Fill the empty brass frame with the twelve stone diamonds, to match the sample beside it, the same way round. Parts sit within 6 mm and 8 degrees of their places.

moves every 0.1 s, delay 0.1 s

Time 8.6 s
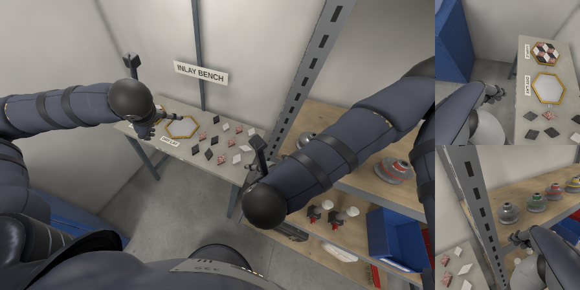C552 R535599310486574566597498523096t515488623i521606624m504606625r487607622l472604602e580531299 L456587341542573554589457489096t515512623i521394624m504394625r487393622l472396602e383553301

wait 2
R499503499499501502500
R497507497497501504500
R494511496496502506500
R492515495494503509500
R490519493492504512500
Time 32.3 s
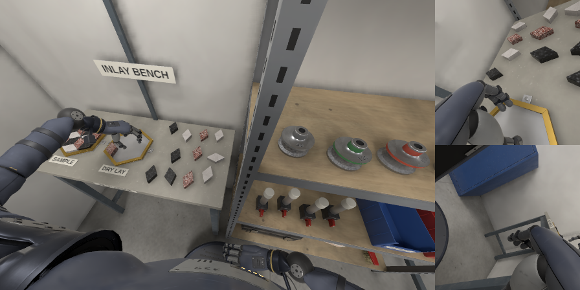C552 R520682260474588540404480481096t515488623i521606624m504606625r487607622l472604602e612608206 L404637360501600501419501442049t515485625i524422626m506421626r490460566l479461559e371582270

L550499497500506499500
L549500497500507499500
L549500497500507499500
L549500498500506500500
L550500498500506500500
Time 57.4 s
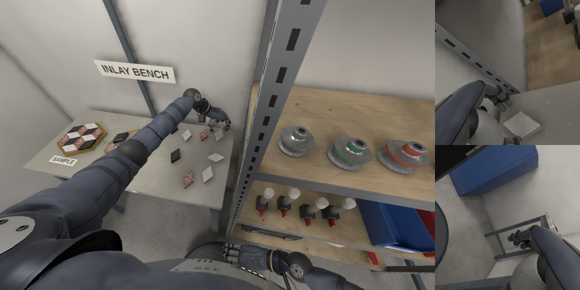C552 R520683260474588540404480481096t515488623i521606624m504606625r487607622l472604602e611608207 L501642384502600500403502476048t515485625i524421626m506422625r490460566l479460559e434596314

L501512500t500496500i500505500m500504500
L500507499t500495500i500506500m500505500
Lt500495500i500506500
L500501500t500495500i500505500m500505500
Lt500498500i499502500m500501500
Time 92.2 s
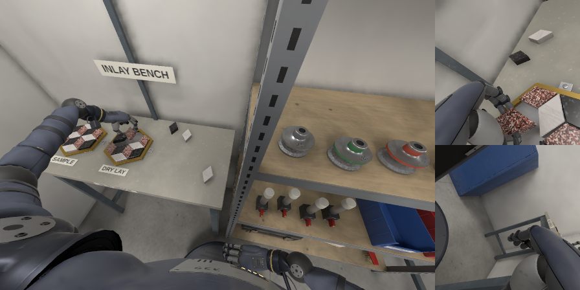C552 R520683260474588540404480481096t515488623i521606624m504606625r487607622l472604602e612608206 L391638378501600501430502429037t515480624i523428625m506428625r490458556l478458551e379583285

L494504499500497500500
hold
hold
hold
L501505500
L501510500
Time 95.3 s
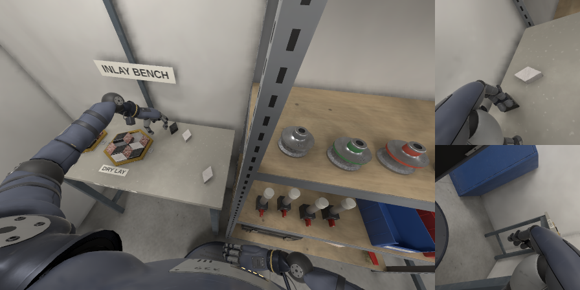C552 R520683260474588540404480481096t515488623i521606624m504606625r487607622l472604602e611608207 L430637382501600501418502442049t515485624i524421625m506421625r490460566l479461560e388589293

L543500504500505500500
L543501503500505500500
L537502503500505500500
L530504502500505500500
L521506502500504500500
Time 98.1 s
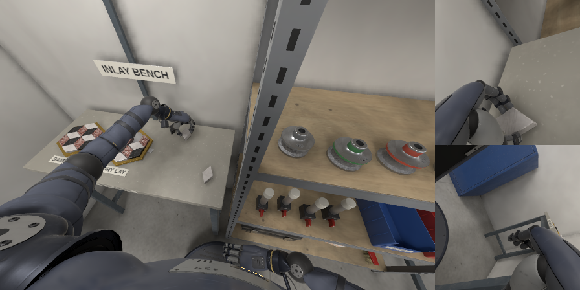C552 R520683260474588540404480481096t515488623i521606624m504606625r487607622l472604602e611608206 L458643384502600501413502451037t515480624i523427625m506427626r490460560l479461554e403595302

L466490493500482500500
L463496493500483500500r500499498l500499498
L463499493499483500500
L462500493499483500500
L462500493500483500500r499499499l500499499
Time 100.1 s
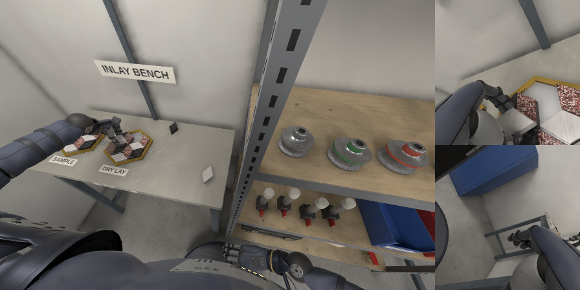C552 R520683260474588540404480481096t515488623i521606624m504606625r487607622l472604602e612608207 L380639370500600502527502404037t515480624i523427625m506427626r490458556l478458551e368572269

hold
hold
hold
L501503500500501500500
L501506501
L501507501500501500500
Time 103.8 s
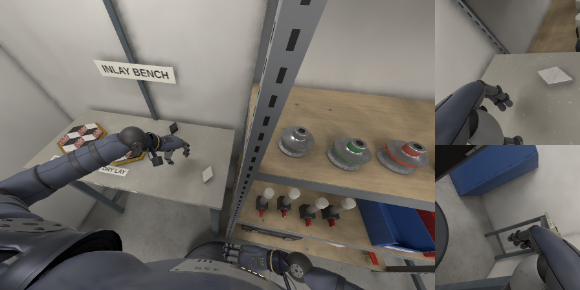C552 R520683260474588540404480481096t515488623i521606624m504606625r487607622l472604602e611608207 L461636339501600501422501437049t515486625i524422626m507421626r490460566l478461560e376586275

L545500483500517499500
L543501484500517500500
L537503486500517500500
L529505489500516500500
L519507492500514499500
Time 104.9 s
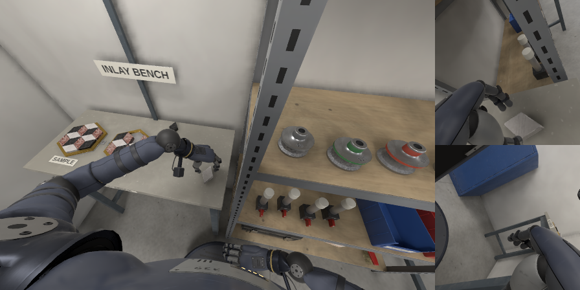C552 R520683260474588540404480481096t515488623i521606624m504606625r487607622l472604602e611608207 L488640328502600501402502479049t515486625i524422626m507421626r490460566l478461560e394601288

L500523500
L500520500
L500513500t500496500i500504500m500505500
L500507500t500495500i500505500m500506500
L500503500t500495500i500505500m500506500
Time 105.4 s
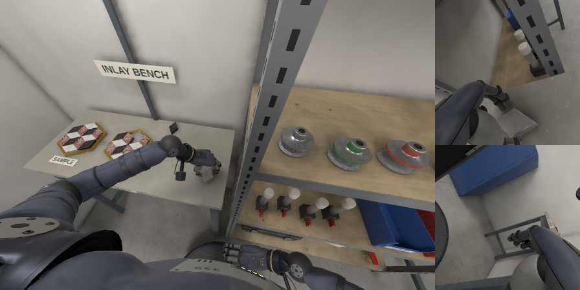C552 R520683260474588540404480481096t515488623i521606624m504606625r487607622l472604602e611608206 L488648328502600500402502479048t515485625i524422626m507422626r490460566l478461560e394603286

Lt500495500i500505500m500505500
Lt500499500i500501500m500501500
Lt500493498i500503499m500504498r500500499l501500499
Lt500487497i499506498m500506497r500500497l501500497
Lt501484496i499508498m499508497
Lt501485497r500500497l501500497
L500498500t501484497r500500497l501499497
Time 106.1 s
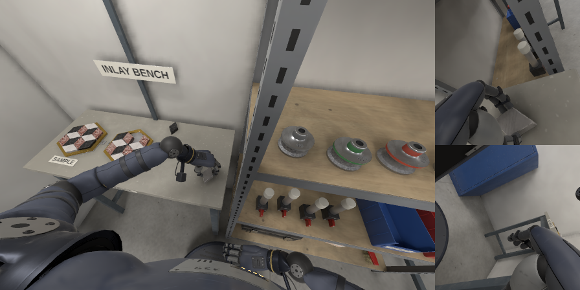C552 R520683260474588540404480481096t515488623i521606624m504606625r487607622l472604602e611608206 L488649328502600500402502479038t515480624i523428625m507427625r490460564l479461557e395603286

L500493500m500508498
L499486501500499500500t501485497r500500497l500500498
L494479504500492500500r500500497l500500498
L486476508500485500500
L474482515500482500500
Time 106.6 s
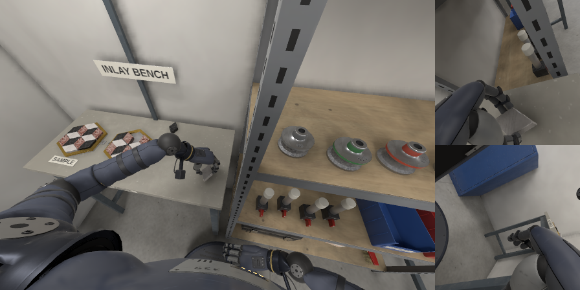C552 R520683260474588540404480481096t515488623i521606624m504606625r487607622l472604602e611608206 L487643329502600500404502474037t515480624i523428625m506428625r490460560l479461554e393602286

L464490522500481500500r500499498l500499498
L459495525500481500500
L458499526500481500500
L458500525500482500500r500499499l500499499
L458500525500482500500
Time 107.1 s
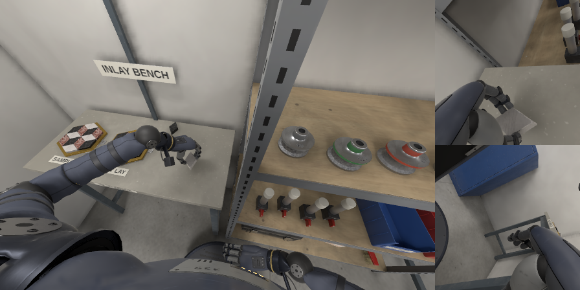C552 R520683260474588540404480481096t515488623i521606624m504606625r487607622l472604602e612608206 L468638341502600501419502441037t515480624i523428625m506428625r490460557l479459551e382594280

L459499526500481501500
L459500526500481501500r499498499
L458500525500482500500
L458499525501482500500
L458499525501481501500
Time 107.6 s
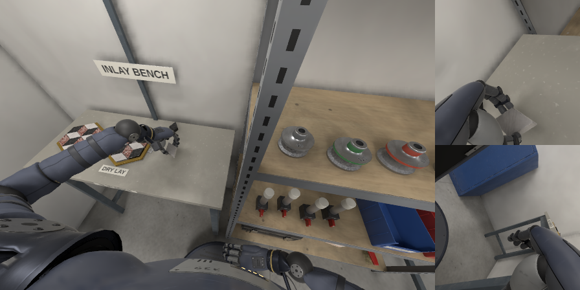C552 R520683260474588540404480481096t515488623i521606624m504606625r487607622l472604602e611608206 L444638355501600501445501417037t515480624i523428625m506428625r490458556l478459551e376587276

L458500525500481501500
L459500526500482500500
L459499526500482500500
L459499525500481501500
L459500525501481501500
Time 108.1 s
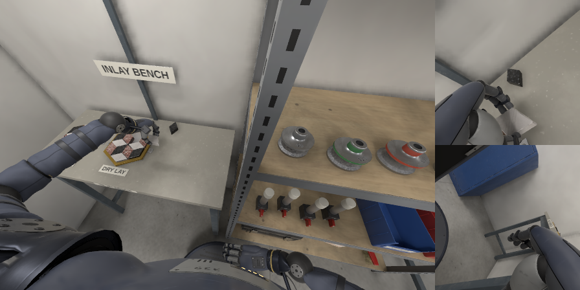C552 R520683260474588540404480481096t515488623i521606624m504606625r487607622l472604602e611608206 L421638370501600501478501403037t515480624i523428625m506428625r490457556l478459551e375585276

L460500525501481500500e505502509
L461500524500481500500
L467501521500482501500
L474503516500482501500
L482504511500484501500
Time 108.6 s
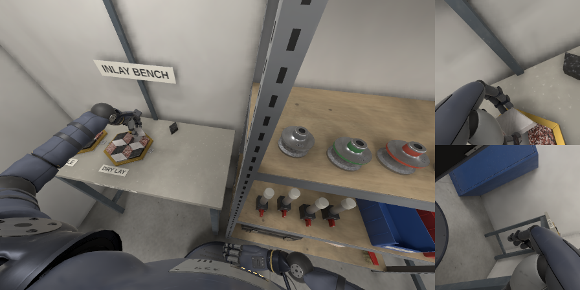C552 R520683260474588540404480481096t515488623i521606624m504606625r487607622l472604602e612608206 L399638383500600501514501401037t515480624i523428625m506428625r490457556l478459551e379587281

L489504507501488501500
L495503503
L499501500500498500500
L501499500
L501499500
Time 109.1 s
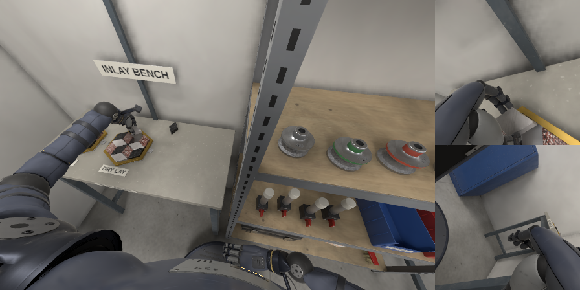C552 R520683260474588540404480481096t515488623i521606624m504606625r487607622l472604602e611608206 L393640386500600501532501405037t515480624i523428625m506428625r490457556l478459551e382590284

hold
L501504499500501501500
L502508499
L501509498
L498507498
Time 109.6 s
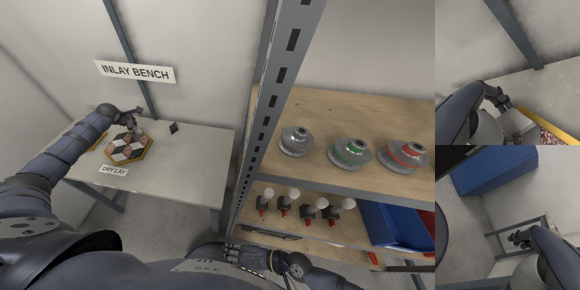C552 R520683260474588540404480481096t515488623i521606624m504606625r487607622l472604602e612608207 L394642386499600501531502405037t515480624i523428625m506428625r490457556l478459551e383591284

L498506499
L500505500
L501505500
L501505501
hold
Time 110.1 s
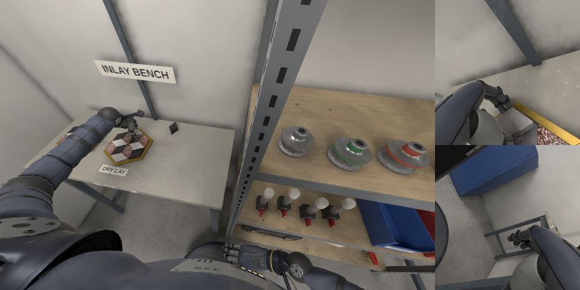C552 R520683260474588540404480481096t515488623i521606624m504606625r487607622l472604602e611608206 L394646386499600501531502405037t515480624i523428625m506428625r490457556l478459551e383592283

L500500500
hold
hold
Lt500488498i500506499m500506499
Lt500496500i500502500m500502500
L500499500t500501500i500499500m500499500
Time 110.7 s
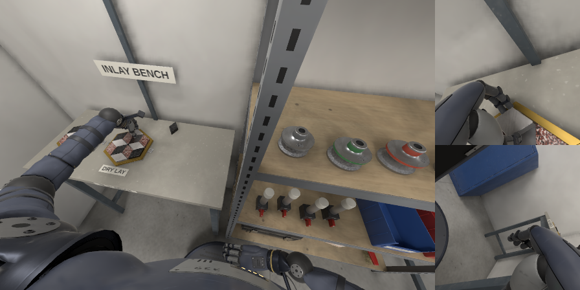C552 R520683260474588540404480481096t515488623i521606624m504606625r487607622l472604602e611608206 L394646386499600501531502405037t515480624i523428625m506428625r490457556l478459551e383592284

L500497500500499500500t500502500i500498500m500498500
L501490500500495500500t500503500i500496500m500497500
L503484501500491500500t500503500m500496500
L513481503500489500500i500497500m500496500r500500503l500501503
L524481506500489500500i500498500r500501504
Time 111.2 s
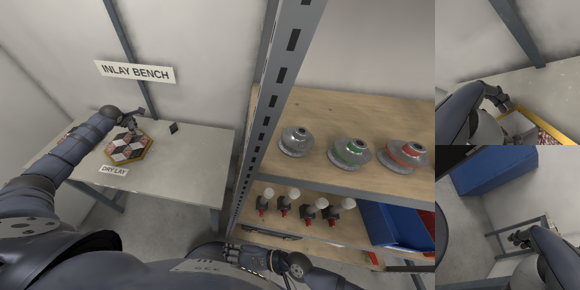C552 R520683260474588540404480481096t515488623i521606624m504606625r487607622l472604602e612608207 L394643386499600501538502408045t515484624i524424625m506424626r490457556l478459551e384592285

L535487509500489500500r500502507l501502506
L544495512500489500500i500499500l501501503
L547499513500489500500r500499504l500500502
L547499513500488500500r500500502l500500502
L546500512500488501500r500500502
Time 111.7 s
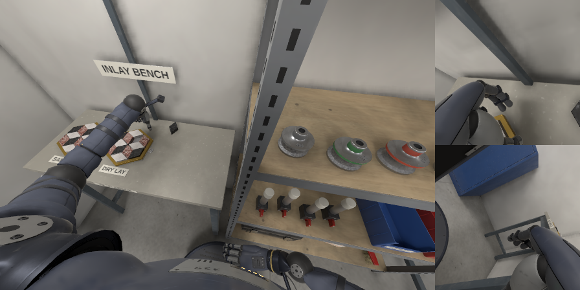C552 R520683260474588540404480481096t515488623i521606624m504606625r487607622l472604602e611608206 L414637392499600502557502418048t515485624i524422625m506422625r490459563l479460556e397597295

L545501511500489501500e539502525
L539503510500489500500l500500502
L530504508500490500500r500501501
L520506505500491500500l501500501
L512507503500493500500l501500501
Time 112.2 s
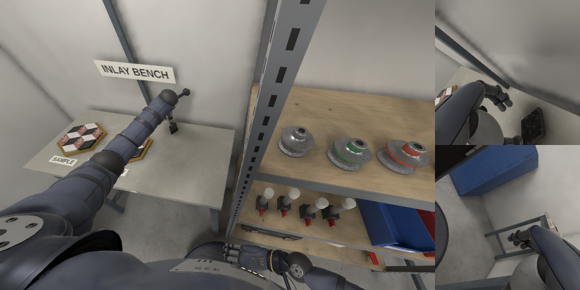C552 R520683260474588540404480481096t515488623i521606624m504606625r487607622l472604602e611608206 L436638397498600501574502432048t515485624i524422625m506422625r490459565l478461559e418599308

L505504501500496500500
L501501500
hold
hold
L500511500
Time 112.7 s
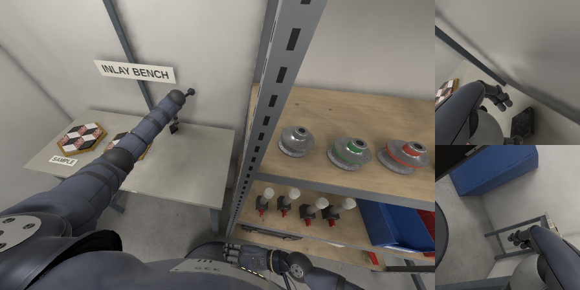C552 R520682260474588540404480481096t515488623i521606624m504606625r487607622l472604602e611608206 L439640398498600501578502438048t515485624i524422625m506422625r490460566l479461560e423599309

L500521501500500499500
L500520501
L500512500t500496500i500504500m500505500
L500507499t500495500i500505500
L500503500t500495500m500505500
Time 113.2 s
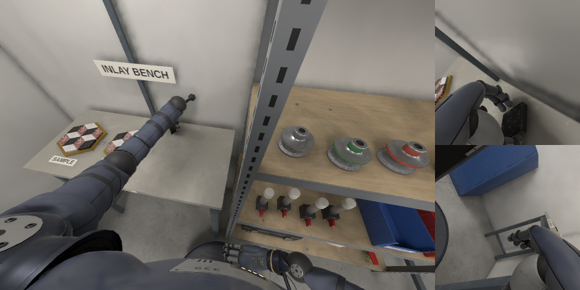C552 R520682260474588540404480481096t515488623i521606624m504606625r487607622l472604602e611607206 L440648398499600501578501438045t515484624i524424625m506424626r490460566l479461560e425601308

L500501500t500496500i500504500m500505500
Lt500499500i500501500m500502499
Lt500492499i500503500m500504499r500500498l500500498
Lt501486497i499505499m500506498r500500497
Lt501484497i499507499m500507498l501500497
Lt501484497i499508499m499509498r500500497
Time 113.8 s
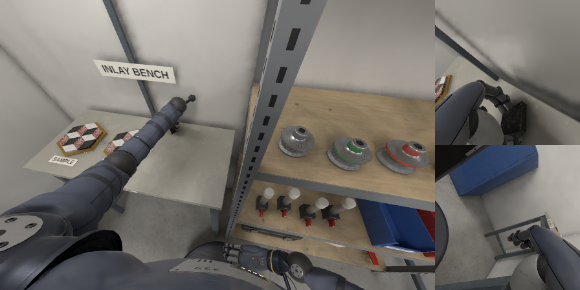C552 R520682260474588540404480481096t515488623i521606624m504606625r487607622l472604602e611608207 L439648398499600501578502438038t515480624i523427625m507427625r490460564l479461558e425601308

L500499500r500500497l501499497
L500493500
L499486500500501500500t501484497r500500497l500500498
L493478497500505500500r500499497l500500498
L486475492500509500500
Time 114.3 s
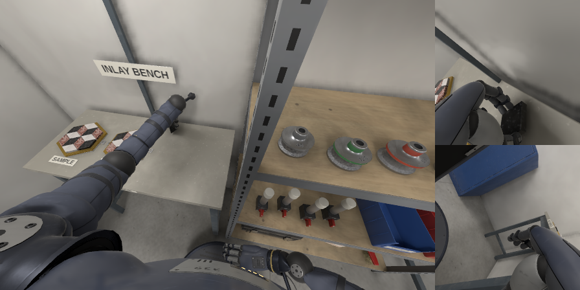C552 R520682260474588540404480481096t515488623i521606624m504606625r487607622l472604602e611607206 L439644398499600501577502436037t515480624i523427626m506428626r490460560l479460554e424601308

L477481487500511500500r500499498l500499498
L469490483500511500500e459497480
L465496482500511500500r500499498l500499498
L465499482500511500500
L465500481499511499500
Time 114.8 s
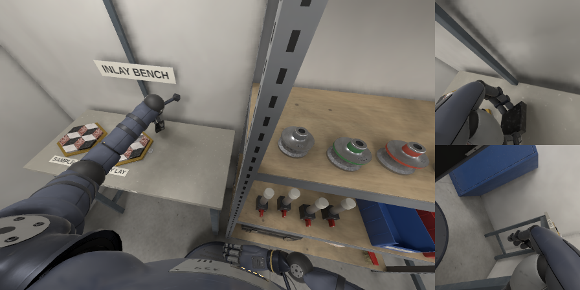C552 R520683260474588540404480481096t515488623i521606624m504606625r487607622l472604602e612608207 L424638390499600502562502422037t515480624i523427626m506428626r490459557l478459552e405600299

L465499481499511499500r499499499
L465499481500511500500
L466500482500512500500
L469501484500512500500
L474503486500511500500
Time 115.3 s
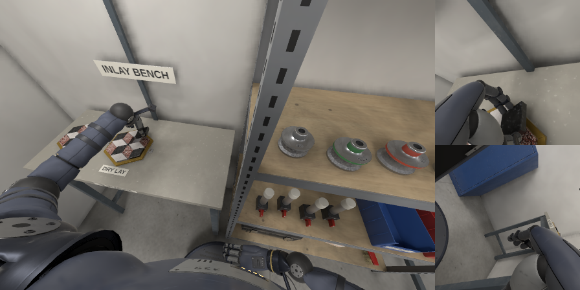C552 R520683260474588540404480481096t515488623i521606624m504606625r487607622l472604602e612608207 L405638380499600501544502410037t515480624i523427626m506428626r490458556l478459551e385594284

L482505489500509500500
L488505493500506500500
L494503497500503500500
hold
hold
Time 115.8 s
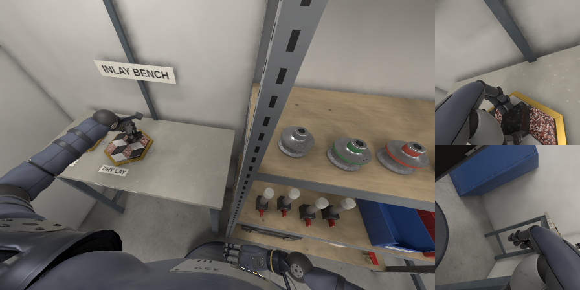C552 R520683260474588540404480481096t515488623i521606624m504606625r487607622l472604602e612608207 L397640376499600501532502405037t515480624i523427626m506428626r490458556l478459551e377588276

hold
L500503500500501500500
L500507501500502500500
L500508501
L501506500
L501505499
